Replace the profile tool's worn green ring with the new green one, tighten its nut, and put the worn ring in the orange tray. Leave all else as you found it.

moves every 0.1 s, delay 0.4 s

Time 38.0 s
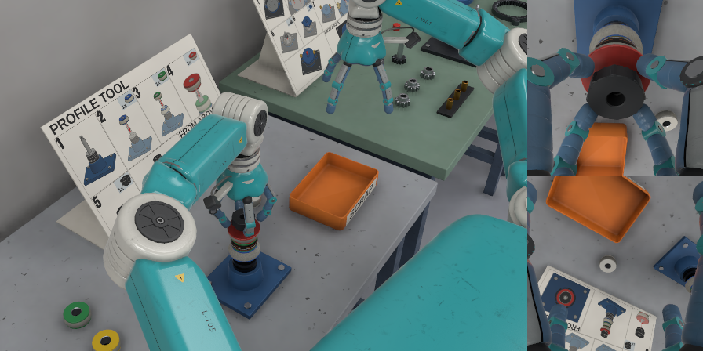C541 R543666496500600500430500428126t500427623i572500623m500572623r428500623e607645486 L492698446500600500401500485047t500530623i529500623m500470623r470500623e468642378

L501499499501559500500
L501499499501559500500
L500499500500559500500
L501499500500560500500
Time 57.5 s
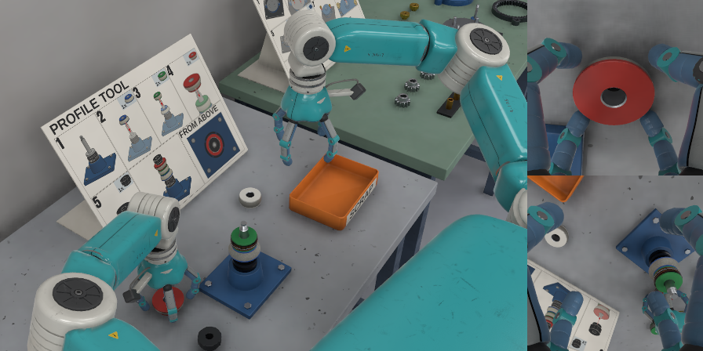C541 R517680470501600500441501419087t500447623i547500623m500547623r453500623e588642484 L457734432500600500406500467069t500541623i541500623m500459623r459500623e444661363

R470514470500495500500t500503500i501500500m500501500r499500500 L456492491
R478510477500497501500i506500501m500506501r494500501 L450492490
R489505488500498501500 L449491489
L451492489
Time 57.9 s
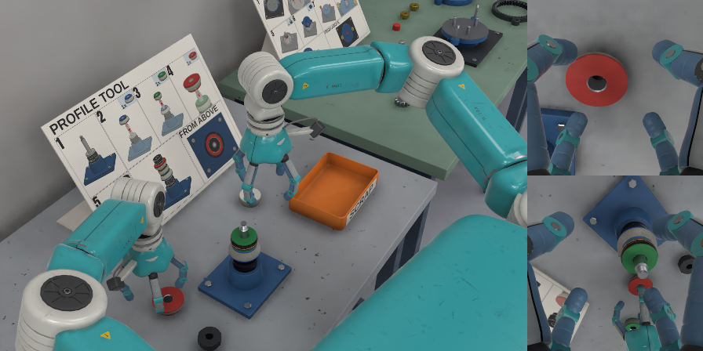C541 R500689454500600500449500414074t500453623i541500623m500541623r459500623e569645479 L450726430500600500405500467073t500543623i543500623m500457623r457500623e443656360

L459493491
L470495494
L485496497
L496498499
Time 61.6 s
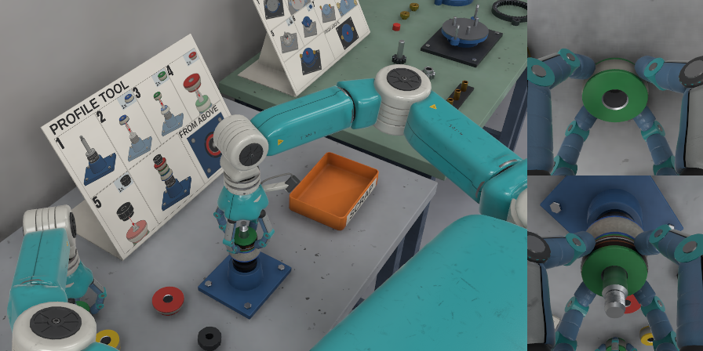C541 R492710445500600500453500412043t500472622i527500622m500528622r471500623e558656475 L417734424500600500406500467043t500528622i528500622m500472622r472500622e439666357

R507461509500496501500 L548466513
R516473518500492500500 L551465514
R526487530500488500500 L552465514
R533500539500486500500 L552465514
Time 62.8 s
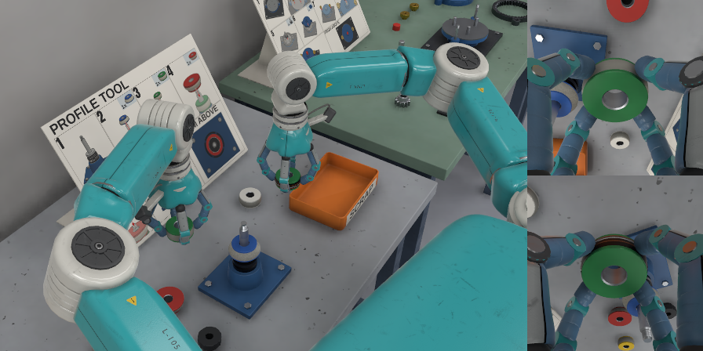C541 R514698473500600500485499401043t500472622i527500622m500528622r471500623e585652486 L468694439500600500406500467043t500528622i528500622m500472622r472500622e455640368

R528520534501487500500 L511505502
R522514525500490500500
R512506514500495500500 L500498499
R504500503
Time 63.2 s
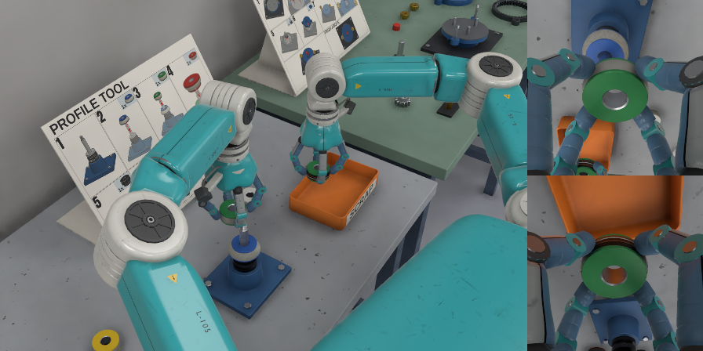C541 R529710493500600499509499400043t500472622i527500622m500528622r471500623e602658489 L489692445500600500406500467043t500528622i528500622m500472622r472500622e467639376

hold
R500497499501500500500
hold
L501499499
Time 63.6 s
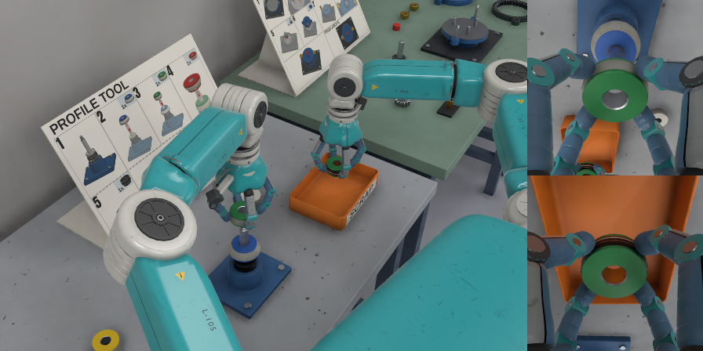C541 R538718505500600499524499403043t500472622i527500622m500528622r471500623e609661489 L492694446500600500406500467043t500528622i528500622m500472622r472500622e468640378

L501505499
L501512499
R501498499 L501514499500501500500
L501515499
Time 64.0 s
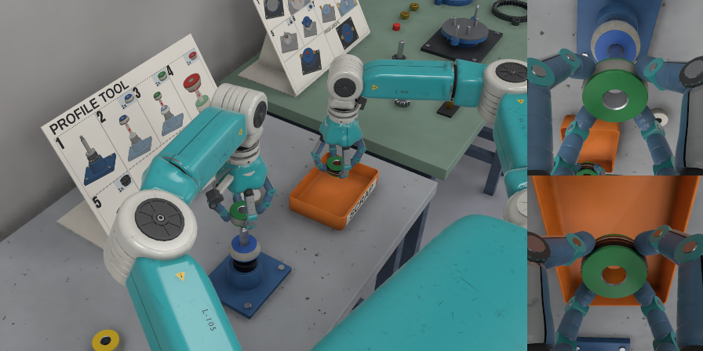C541 R538718506500600500524500403043t500472622i527500622m500528622r471500623e609661489 L492694446500600500406500467043t500528622i528500622m500472622r472500622e468640378

L501518498
L500520498
L500518499
L501514499
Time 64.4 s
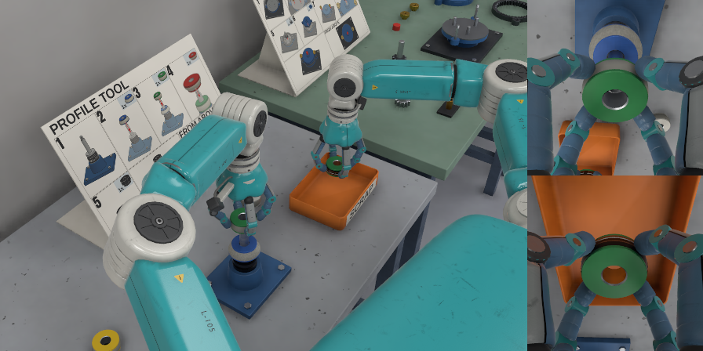C541 R538718506500600500524500403043t500472622i527500622m500528622r471500623e609661489 L492698446500600500405500467043t500528622i528500622m500472622r472500622e467642378

Ri483499493r518499493 L501507499
Ri483499493r518499493
Ri484499493r518499493
Ri484499493r518499493
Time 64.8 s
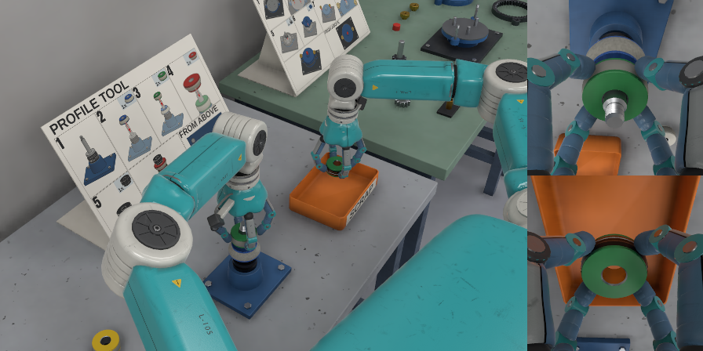C541 R538718506500600500524500403043t500472622i527500622m500528622r471500623e609661489 L492707446500600500405500468043t500528622i528500622m500472622r472500622e466647379

Ri484499494m500483494r518499493 Lt500491497i487500495m500513495r514500495
Ri484498494r518499493 Lt500497499i495500499m500505499r505500499
Ri484498494r518498493 L501499499500499500500t500501500i501500500m500499500r499500500
Ri484498494r518498493 Lt500502500i502500500m500498500r498500500
Ri484498494r518498493 L501499499500500500500t500503500i503500500m500497500r497500500
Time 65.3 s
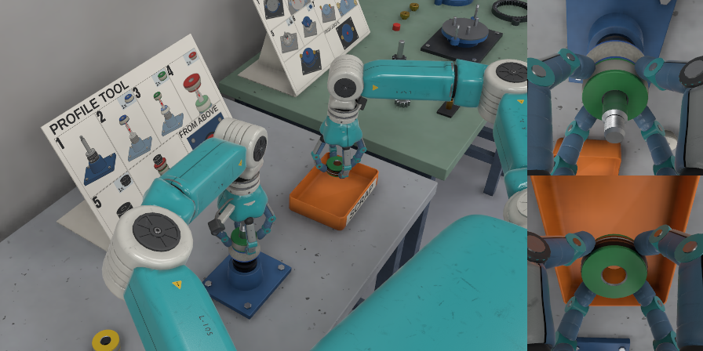C541 R538718505500600500524500403043t500472622i527500622m500528622r471500623e609661489 L492710446500600500405500468043t500528622i528500622m500472622r472500622e466648379

Ri484498494r518498493 Lt500504500i504500500m500496500r496500500
Ri484498494r518498493 L501497499t500512500i512500500m500488500r488500500
Ri484498494r518498493 L500489499t500515501i515500501m500485501r485500501
Ri484498494r518498493 L500478499i513500501
Ri484498494r518498493 L500466499m500492500r492500500
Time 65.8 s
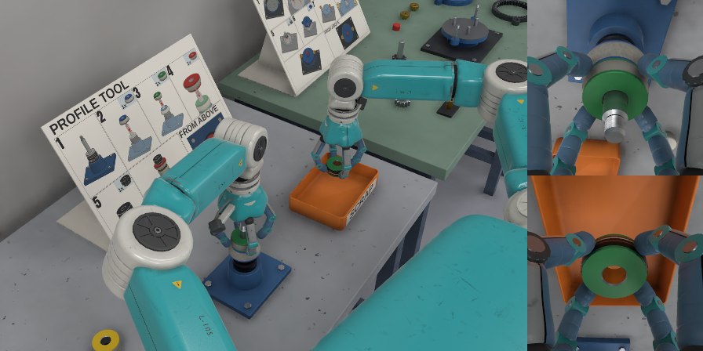C541 R538718505500600500524500403043t500472622i527500622m500528622r471500623e609661489 L492710446500600500405500467049t500531622i531500622m500469623r469500623e466648379

Ri484498494r518498493 L499460498
Ri484498494r518498493 L489466494t500501500
Ri484498494r518498493 L477477490
Ri484498494r518498493 L463491484
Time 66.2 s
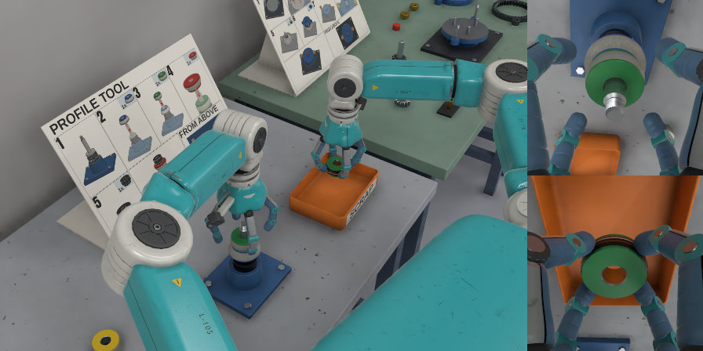C541 R538718505500600500524500403043t500472622i527500622m500528622r471500623e609661489 L492704446500600500405500468078t500546623i545500623m500455624r455500624e466646378

Ri484498494r518498493 L454505480
Ri484498494m500483493r518498493 L453521479
Ri484498494r518498493 L458534481
Ri484498494r518498493 L466544485
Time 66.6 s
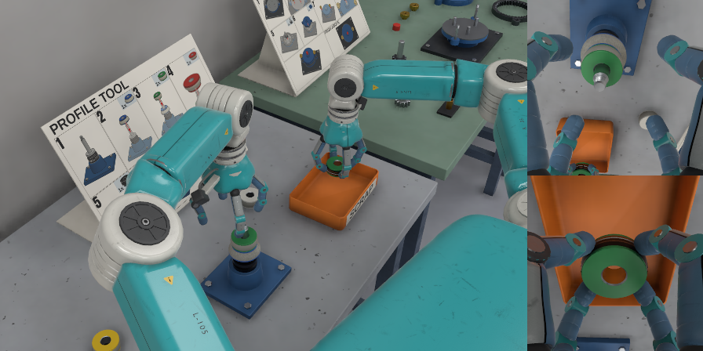C541 R538718505500600500524500403043t500472622i527500622m500528622r471500623e609661489 L485691443500600500405500467081t500547623i547500623m500452623r452500623e464639375

Ri484498494r518498493 L475549488e484521491
Ri484498494r518498493 L482544491e489521495
Ri484498494r518498493 L487532494e492517495
Ri484498494r518498493 L493516496
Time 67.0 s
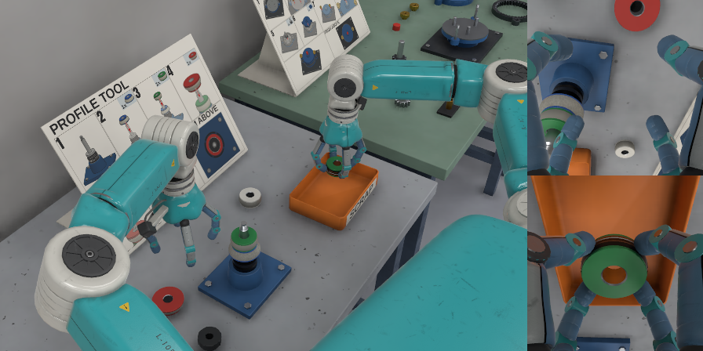C541 R538718505500600500524500403043t500472622i527500622m500528622r471500623e609661489 L465703435500600500405500467082t500547623i547500623m500452623r452500623e450643365

Ri484498494r518498493 L499504498
Ri484498494r518498493
Ri484498494r518498493
Ri484498494r518498493 L500500499t500496500i496500500m500504500r504500500
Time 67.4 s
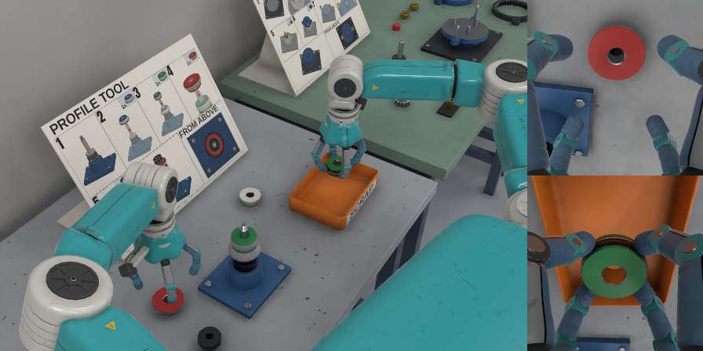C541 R538718505500600500524500403043t500472622i527500622m500528622r471500623e609661489 L457720432500600500405500467082t500547623i547500623m500452623r452500623e445652362

Ri484498494r518498493 L500512499t500497500m500505500r505500500
Ri484498494r518498493 L500525498t500492499i489500499m500512499r512500499
Ri484498494r518498493 L500529498t500498500i498500500m500502500r502500500
Ri484498494r518498493 L500525499t500492499i490500499m500510499r510500499
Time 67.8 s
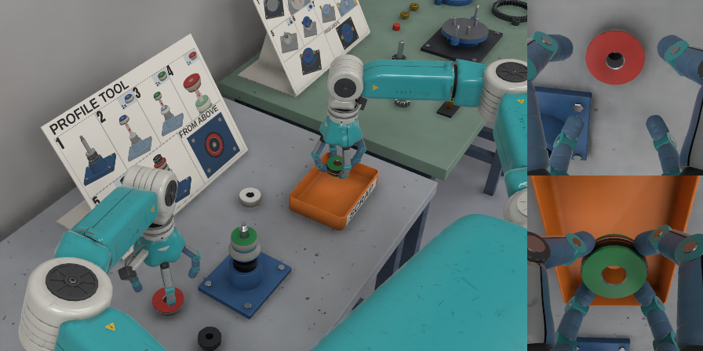C541 R538718505500600500524500403043t500472622i527500622m500528622r471500623e609661489 L457721432500600500405500467081t500547623i547500623m500452623r452500623e445652362

Ri484497494r518498493 L501514499t500502500i503500500m500497500r497500500
Ri484497494r518497493 L502504499t500502500
Ri484497494r518497493
Ri484497494r518497493
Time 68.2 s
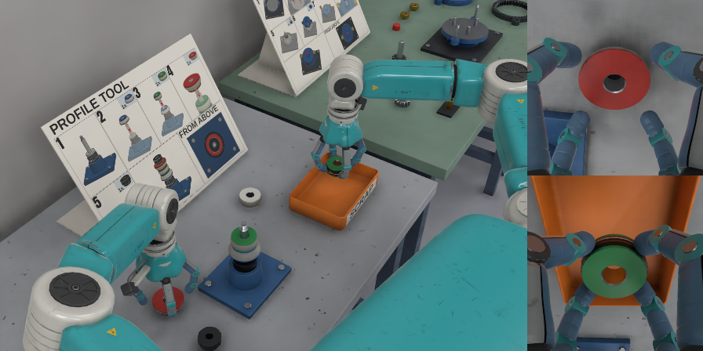C541 R538718505500600500524500403043t500472622i527500622m500528622r471500623e609661489 L457732431500600500405500467068t500541623i540500623m500460623r460500623e444657363

Ri484497494r518497493 Lt500496500i495500500m500504500r504500500
Ri484497494r518497493 L500498499t500488500i488500500m500512500r512500500
Ri484497494r518497493 Lt500488500i488500500
Ri484497494r518497492 Lt500498500i497500500m500503500r503500500
Ri484497494r518497492 L501499499500501500500t500496498i493500498m500508498r508500498
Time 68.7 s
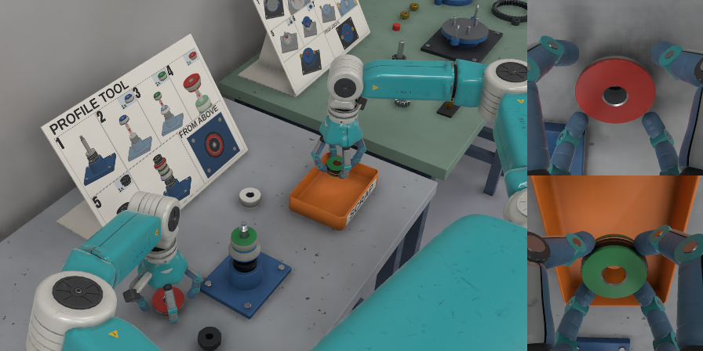C541 R538718505500600500524500403043t500472622i527500622m500528622r471500623e609661489 L457734432500600500405500467071t500542623i542500623m500458623r458500623e444660363

Ri484497494r518497493 Lt500491497i486500496m500515496r514500496
Ri484497494r518497493 L500497499500500500500t500489497i484500495m500517495r517500495
Ri484497494r518497493 L500490499
Ri484497494r518497493 L501479500
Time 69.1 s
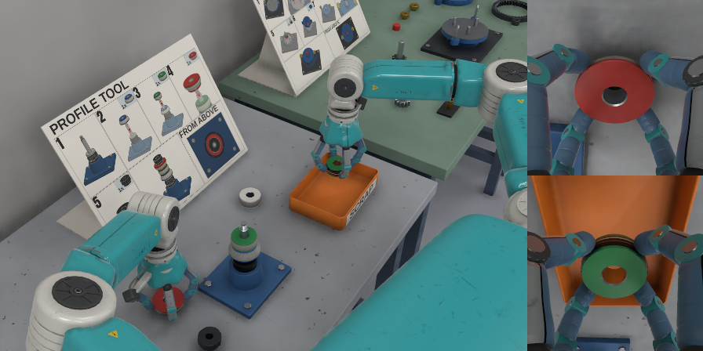C541 R538718505500600500524500403043t500472622i527500622m500528622r471500622e609661489 L457734432500600500405500467055t500533623i534500623m500465623r466500623e444660363

Ri484497494r518497493 L504466501t500491497
Ri484497494r518497493 L507455502
Ri484497494r518497493 L512446504
Ri484497494r518497493 L518443507
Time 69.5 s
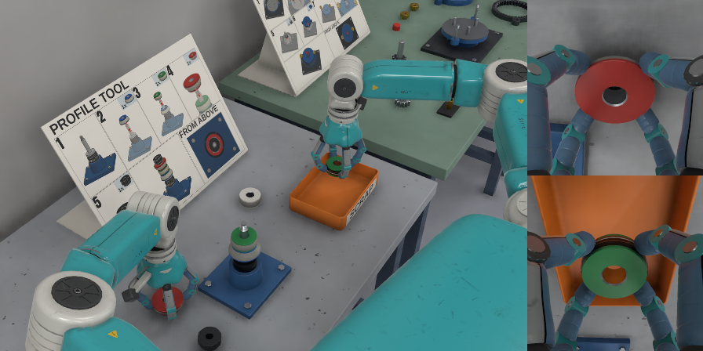C541 R538718506500600500524500403043t500472622i527500622m500528622r471500622e609661489 L457733431500600500405500468052t500532623i532500623m500467623r467500623e444659363

Ri484497494r518497493 L522443508
Rt500511496i484497494r518497493 L526446510
Ri484497494r518497493 L535456514
Ri484497494r518497493 L544470517
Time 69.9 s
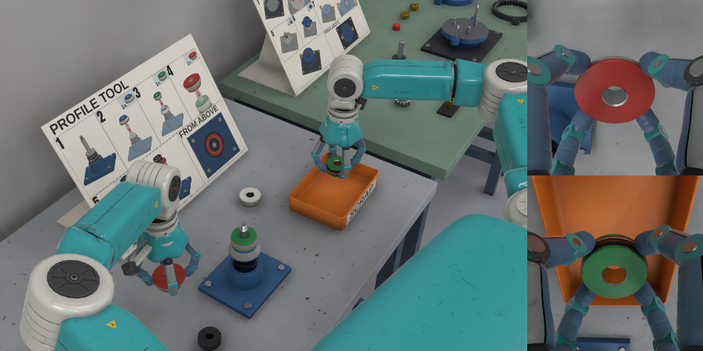C541 R538718505500600500524500403043t500472622i527500622m500528622r471500622e609661489 L460716433500600500405500468052t500532622i532500623m500467623r467500623e446650362

Ri484497494r518497493 L547483518
Ri484497494r518497493 L544492517
Ri484497494r518497493 L533501513
Ri484497494r518497493 L521507507
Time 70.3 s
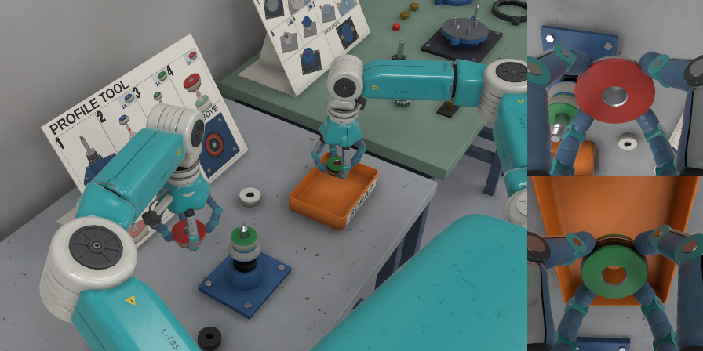C541 R538718505500600500524500403043t500472622i527500622m500528622r471500622e609661489 L471694438500600500405500468052t500532622i532500623m500467623r467500623e454639367

Ri484497494r518497493 L510505503
Ri484497494r518497493
Ri484497494r518497493
Ri484497494r518497493
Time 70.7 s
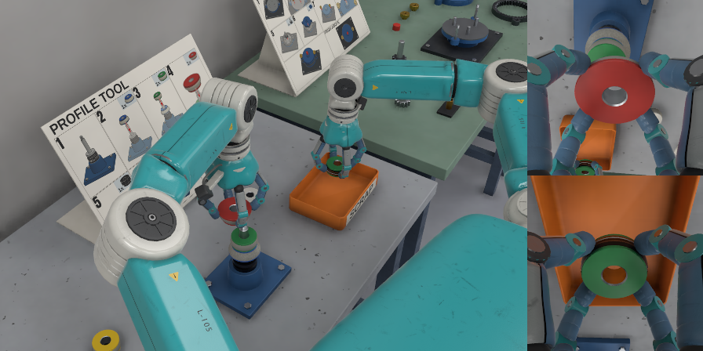C541 R538718506500600500524500403043t500472622i527500622m500528622r471500622e609661489 L489691445500600500405500468052t500532622i532500623m500467623r467500623e467638376

Ri484497494r518497493 L500498499
Ri484497494r518497493 L500503499
Ri484497494r518497493 L500509498
Ri484497494r518497493 L501511498
Ri484497494r518497493 L501511499
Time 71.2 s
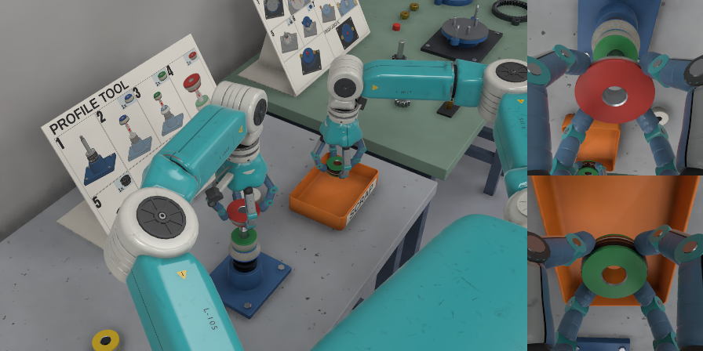C541 R538718505500600500524500403043t500472622i527500622m500528622r471500622e609661489 L492693446500600500405500468052t500532622i532500623m500467623r467500623e468639377

Ri484497494r518497493 L501511499
Ri484497494r518497493 L501511499
Ri484497494r518497493 L500510499
Ri484497494r518497493 L501508499
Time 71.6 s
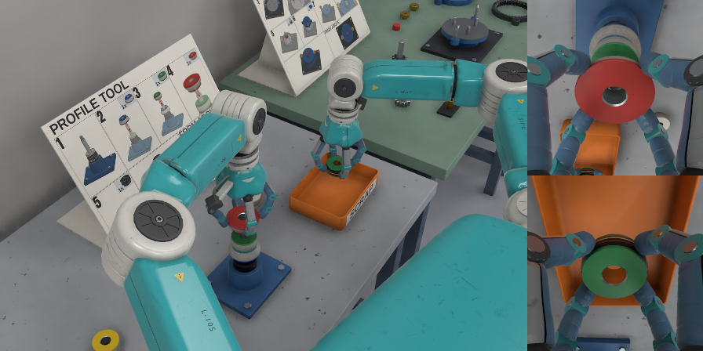C541 R538718505500600500524500403043t500472622i527500622m500528622r471500622e609661489 L492697446500600500405500468052t500532622i532500623m500467623r467500623e468641378

Ri484497494r518497493 L501503499
Ri484497494r518497493
Ri484496494r518497493
Ri484496494r518497493
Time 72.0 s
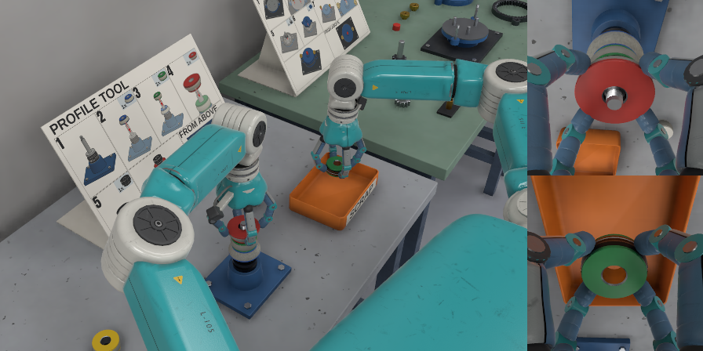C541 R538718506500600500524500403043t500472622i527500622m500528622r471500622e609661489 L492703446500600500405500468052t500532622i532500623m500467623r467500623e467644378

Ri484496494r518496493 L501501499t500493498i489500497m500512497r512500497
Ri484496494m500484494r518496493 L501500499t500498499i496500499m500504499r504500499
Ri484496494r518496493 Lt500501500i501500500m500499500r499500500
Ri484496494r518496493 L501499499t500502500i502500500m500498500r498500500
Ri484496494r518496493 L501498499t500503500i503500500m500497500r497500500
Ri484496494r518496493 Lt500504500i504500500m500496500r496500500
Ri484496494r518496493 L501496499t500508500i509500500m500492500r492500500
Ri484496494r518496493 L500490499
Ri484496494r518496493 L500482498
Ri484496494r518496493 L500473496t500502500
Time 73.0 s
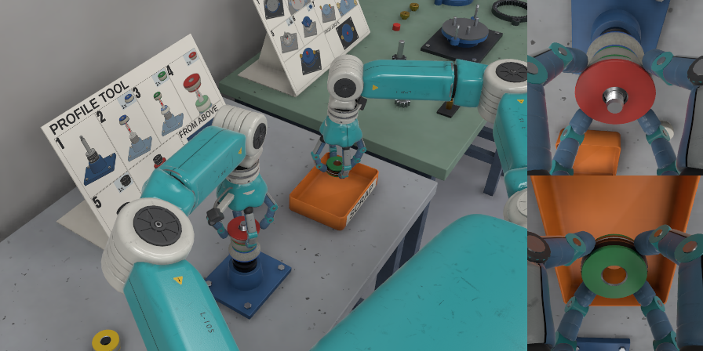C541 R538718505500600500524500403043t500472622i527500622m500528622r471500622e609661489 L492703446500600500405500468058t500535622i535500623m500464623r464500623e467644378

Ri484496494r518496493 L498469492t500502501
Rt500512496i484496494r518496493 L493479481t500501501
Ri484496494r518496493 L488492469
Ri484496494r518496493 L483503458
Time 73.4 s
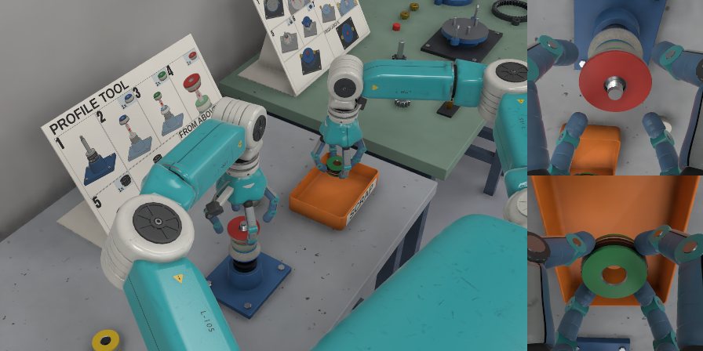C541 R538718505500600500524500403043t500472622i527500622m500528622r471500622e609661489 L492698446500600500405500468072t500542622i543500623m500457623r457500623e467642378

Ri484496494r518496493 L481511453r499500501
Ri484496494r518496493 L482524456
Ri484496494r518496493 L485536462
Ri484496494r518496493 L489544470
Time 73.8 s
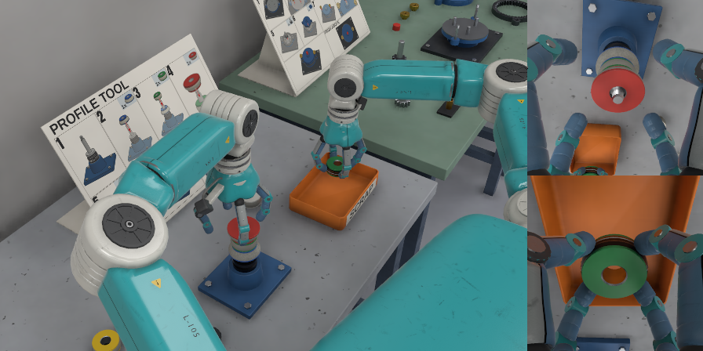C541 R538718506500600500524500403043t500472622i527500622m500528622r471500622e609661489 L488692436500600501405500468073t500544623i543500623m500457623r457500623e461636371

Ri484496494r518496493 L492545477
Ri484496494r518496493 L494538482
Ri484496494r518496493 L496528487
Ri484496494r518496493 L498515493
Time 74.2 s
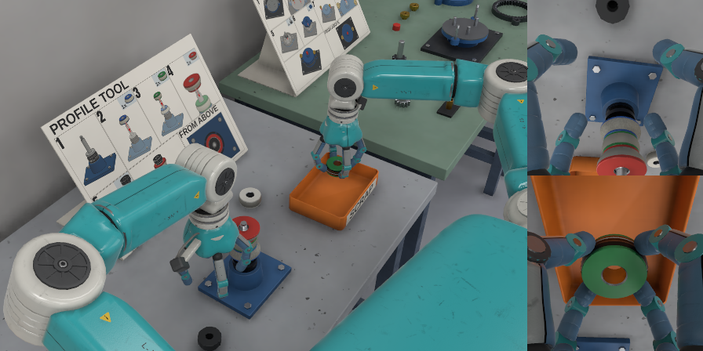C541 R538718505500600500524500403043t500472622i527500622m500528622r471500622e609661489 L480705418500600501405500468073t500544623i543500623m500457623r456500623e446637357

Ri484496494r518496493
Ri484496494r518496493
Ri484496494r518496493
Ri484496494r518496493 L501500499t500496500i496500501m500504501r504500500
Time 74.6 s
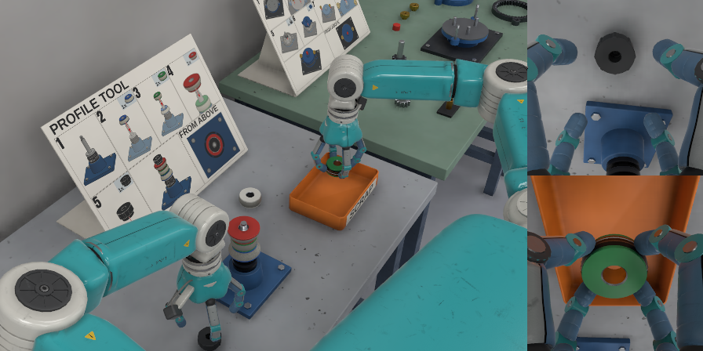C541 R538718505500600500524500403043t500472622i527500622m500528622r471500622e609661489 L477720412500600500405500468073t500544623i543500623m500457623r456500623e440645353

Ri484496494r518496493 L500508499t500495500i495500501m500505501r511500500
Ri484496494r518496493 L500516499t500495500i495500500m500505500r507500500
Ri484496494r518496493 L500521499t500495500i495500500m500505500r505500500
Ri484496494r518496493 L500522499t500495500i495500500m500505500r504500500
Ri484496494r518496493 L500520499t500497499i496500499m500504499r505500499
Ri484496494r518496493 L500517499t500493498i490500498m500509498r511500497
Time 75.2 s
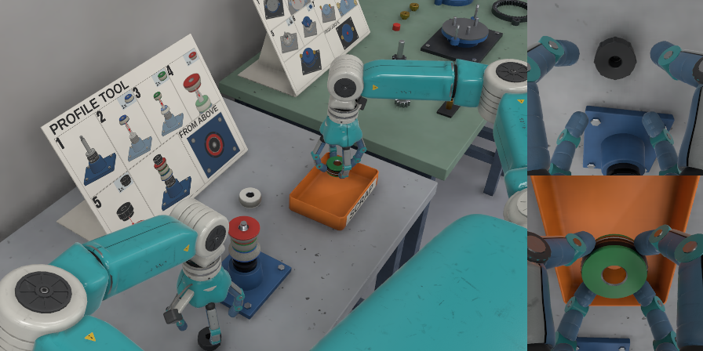C541 R538718505500600500524500403043t500472622i527500622m500528622r471500622e609661489 L477722412500600500405500468068t500541623i541500623m500459623r459500624e440646353

Ri484496494r518496493 L501509499t500498499i497500499m500503499r503500499
Ri484496494r518496493 Lt500495500i493500499m500507499r507500499
Ri484496494r518496493 Lt500502501i503500501m500497501r495500501
Rt500512495i484496494r518496493 Lr495500501
